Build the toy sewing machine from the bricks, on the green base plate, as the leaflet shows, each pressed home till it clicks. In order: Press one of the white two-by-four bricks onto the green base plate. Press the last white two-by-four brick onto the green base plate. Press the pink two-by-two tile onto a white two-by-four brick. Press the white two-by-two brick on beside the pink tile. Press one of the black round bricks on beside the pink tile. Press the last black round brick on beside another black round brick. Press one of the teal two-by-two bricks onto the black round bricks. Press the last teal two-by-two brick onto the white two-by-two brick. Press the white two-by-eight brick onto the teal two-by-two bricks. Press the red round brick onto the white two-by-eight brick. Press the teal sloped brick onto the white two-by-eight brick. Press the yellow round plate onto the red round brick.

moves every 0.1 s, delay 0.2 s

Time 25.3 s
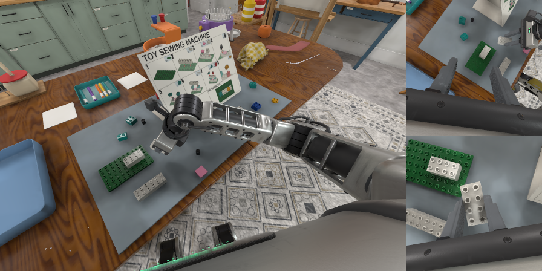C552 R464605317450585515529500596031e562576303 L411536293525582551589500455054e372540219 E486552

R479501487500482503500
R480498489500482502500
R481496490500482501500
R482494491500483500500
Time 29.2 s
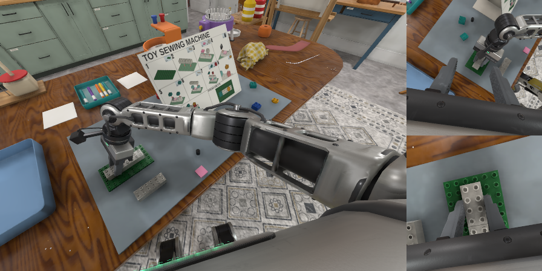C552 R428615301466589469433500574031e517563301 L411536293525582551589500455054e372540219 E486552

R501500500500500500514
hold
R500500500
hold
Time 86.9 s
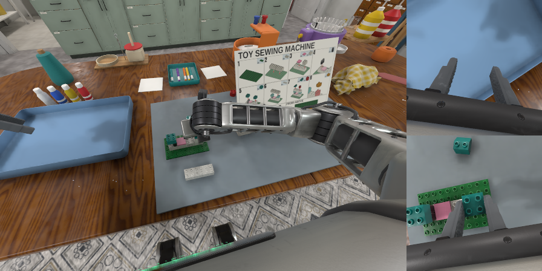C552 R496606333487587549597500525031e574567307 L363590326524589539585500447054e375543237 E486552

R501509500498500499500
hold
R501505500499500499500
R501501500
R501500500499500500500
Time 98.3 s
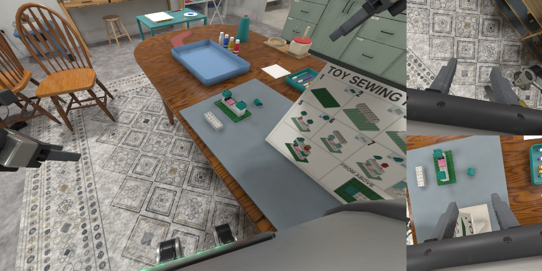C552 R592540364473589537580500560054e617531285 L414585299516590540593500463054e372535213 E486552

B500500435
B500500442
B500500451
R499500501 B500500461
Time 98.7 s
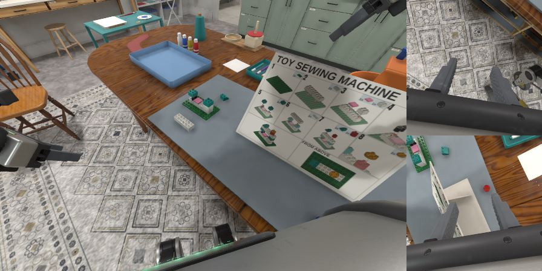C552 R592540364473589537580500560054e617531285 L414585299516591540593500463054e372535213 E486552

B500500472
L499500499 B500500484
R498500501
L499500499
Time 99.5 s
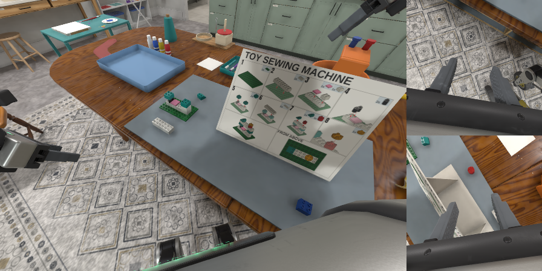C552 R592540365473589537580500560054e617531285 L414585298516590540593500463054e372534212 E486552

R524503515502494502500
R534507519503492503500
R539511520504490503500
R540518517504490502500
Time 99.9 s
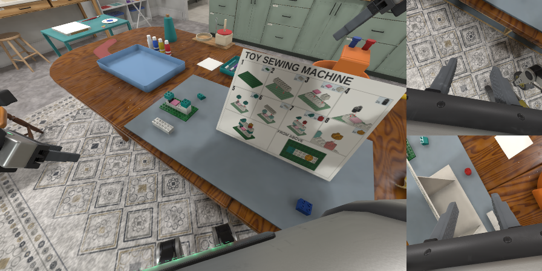C552 R599541369469588536576501565054e616531287 L414585298516590540593500463054e372534212 E486552

R538525512503490502500
R533533503502491501500
R527540495501492500500
R520545487500494500500
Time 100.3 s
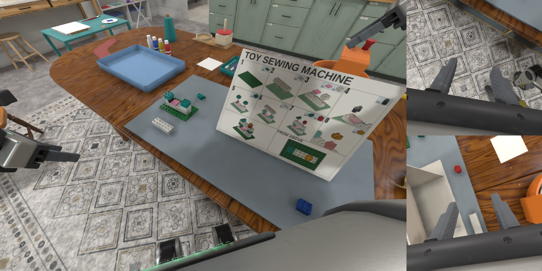C552 R615550375459584535565501576054e611530294 L414585298516590540593500463054e372534212 E486552

R512546482500496499500
R508546478500498498500
R504545476499499499500
R501545475499498499500
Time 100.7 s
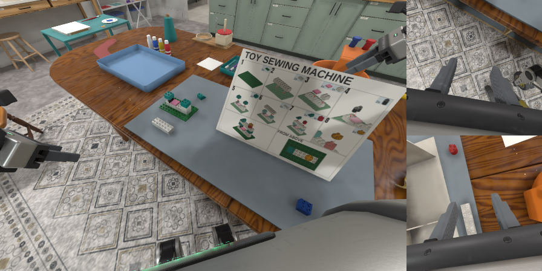C552 R623570369457585532559500581054e613536290 L414585298516590540593500463054e372534212 E486552

R501545476499498499500
R502546477499499499500
R502546479499499499500
R501539485499499499500
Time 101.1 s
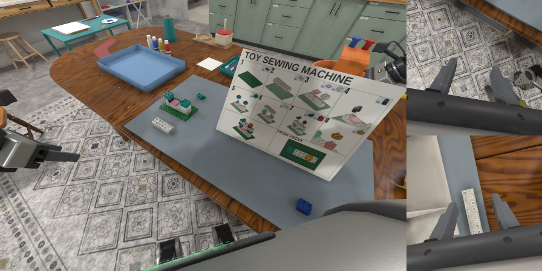C552 R624590358458586530557500582054e622539276 L414585298516590540593500463054e372534212 E486552

R500529491
R500516495
R500506498
hold
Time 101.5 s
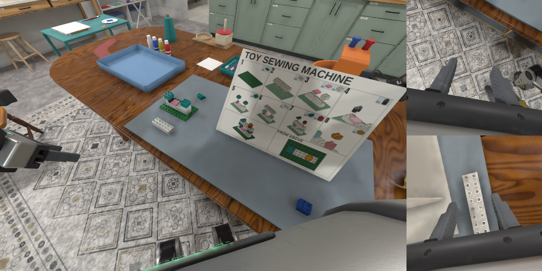C552 R624605352458586528556500583054e623539271 L414585298516590540593500463054e372534212 E486552

R500500500500499500500
hold
hold
R499512501
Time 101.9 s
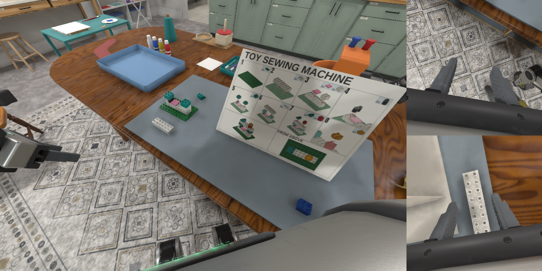C552 R624606352458586528555500583054e623539271 L414585298516590540593500463054e372534212 E486552

R497523502
R498525501
R500520500
R500514500
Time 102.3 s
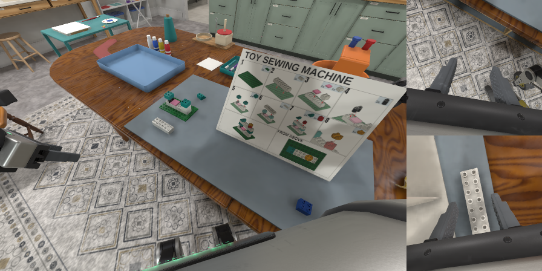C552 R623612353458586528555500583054e622542273 L414585298516590540593500463054e372534212 E486552

R500509500500500500460
R500505500500500500460
R500502500500500500460
R500501500500500500490
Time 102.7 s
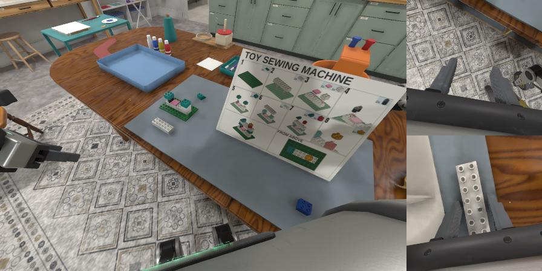C552 R623618353458586528555500583031e621547274 L414585298516590540593500463054e372534212 E486552

R500501500500500500490
R500501500500500500490
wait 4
R499486501
R498470503
R497456505501499502500
R494449507502499503500
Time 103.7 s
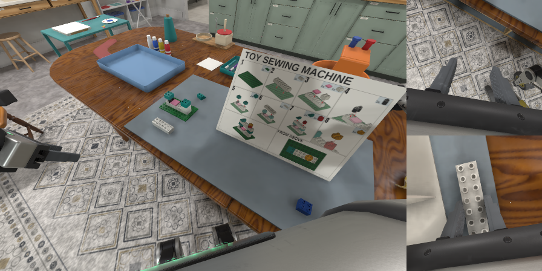C552 R623616353458586528555500583031e621545274 L414585298516590540593500463054e372534212 E486552

R493446510502499503500
R491446511502498504500
R490448512503498505500
R490448513503499505500
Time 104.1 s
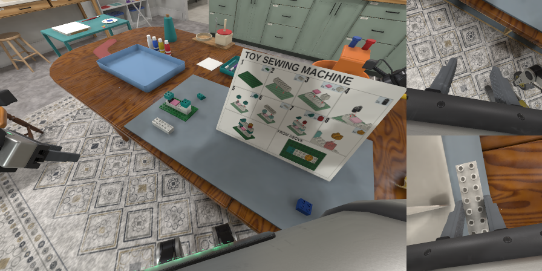C552 R621595356455585529554500584031e623538272 L414585298516590540593500463054e372534212 E486552

R489448514503499505500
R488448515503498505500
R486449515503498505500
R483450515503499505500
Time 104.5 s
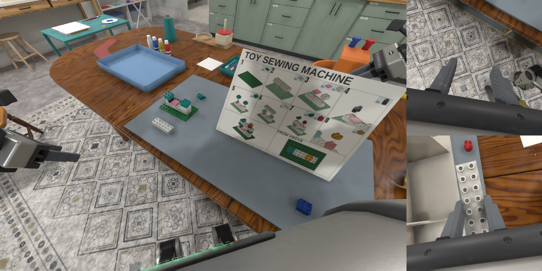C552 R617571362449580532552500585031e621537276 L414585298516590540593500463054e372534212 E486552

R477452515503499505500
R472455514502499504500
R466460512502500503500
R460464511502501503500
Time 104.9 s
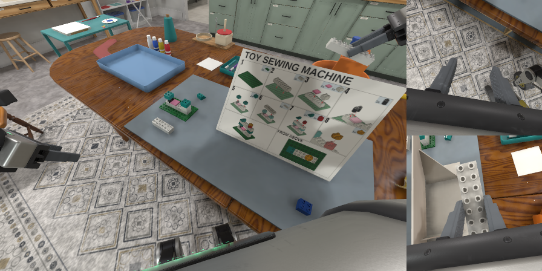C552 R609549368442574534550500586031e615535287 L414585298516590540593500463054e372534212 E486552

R455471509
R452478508
R450484506500501500500
R448490504500502500500
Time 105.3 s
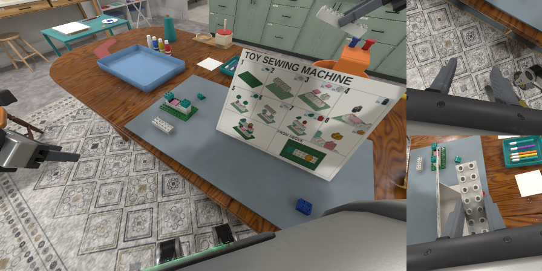C552 R592533373440571536551500586031e611532294 L414585298516590540593500463054e372534212 E486552

R447495502500502499500
R446499501499502499500
R446503501499502499500
R447506501499501498500
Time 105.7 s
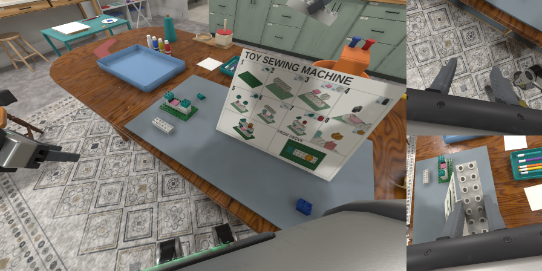C552 R569528375441572537553500585031e606533298 L414585298516590540593500463054e372534212 E486552

R448509501498501498500
R448512501498502498500
R449516501499502498500
R451519501499501498500
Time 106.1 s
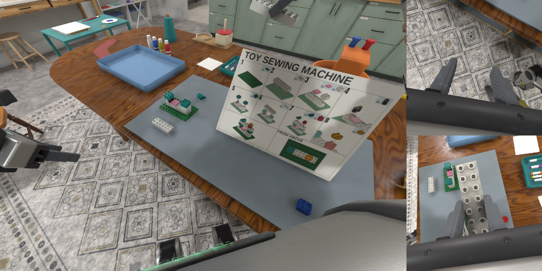C552 R545530375444575537555500583031e599535304 L414585298516590540593500463054e372534212 E486552

R452523501498501498500
R453526501498501497500
R455529501499500497500
R457531502499500498500
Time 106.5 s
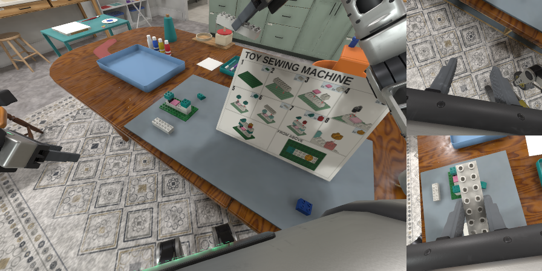C552 R523539376448577536557500582031e589537311 L414585298516590540593500463054e372534212 E486552

R460535502498500498500
R461537501498500497500
R463539501498500497500
R464540501498500497500
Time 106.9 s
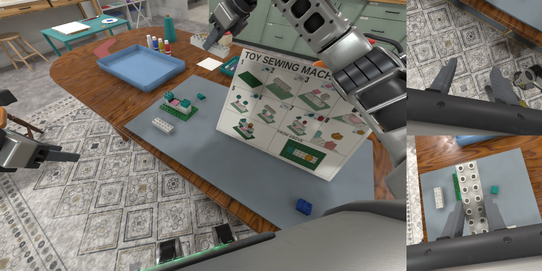C552 R503553377451580534557500582031e578542315 L414585298516590540593500463054e372534212 E486552

R465540502499500498500
R466541502499500498500
R467542501498500498500
R468542501499499497500
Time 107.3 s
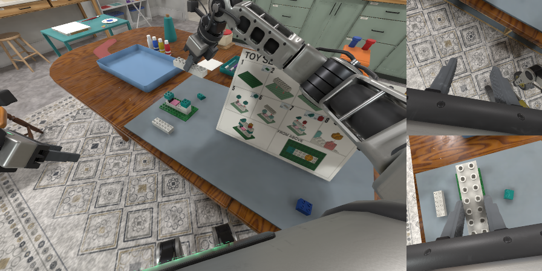C552 R487571377455584531557500582031e565547317 L414585298516590540593500463054e372534212 E486552

R473542501499500498500
R478538501499500499500
R486529500
R493519500500500499500
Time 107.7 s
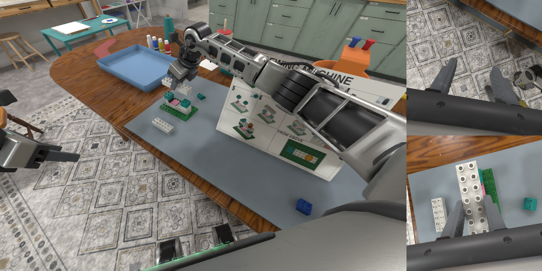C552 R473589378458586529557500582031e551552316 L414585298516590540593500463054e372534212 E486552

R498510501
R500504500
R501501500
hold
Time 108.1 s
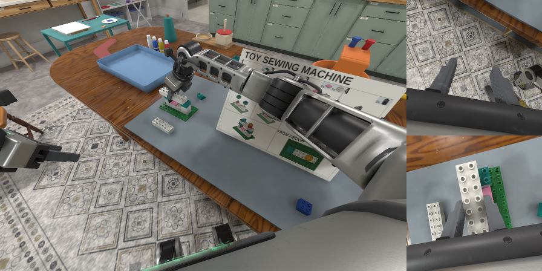C552 R469599378459587528557500583031e545555315 L414585298516590540593500463054e372534212 E486552

hold
hold
R503500505
R507501509
R507501509
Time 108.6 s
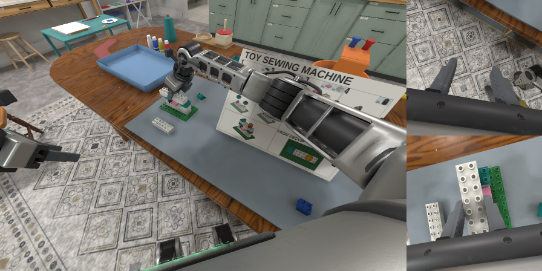C552 R469599378459587528557500582031e546555315 L414585298516590540593500463054e372534212 E486552

R505501506
R502501503
R500503501
R499504500
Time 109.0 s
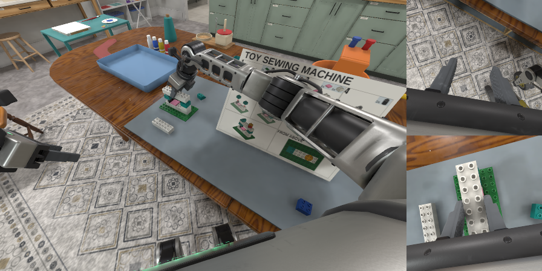C552 R471600381459587528556500583031e545554315 L414585298516590540593500463054e372534212 E486552

R500505500
R500507500
R500510500
R501514499499500499500
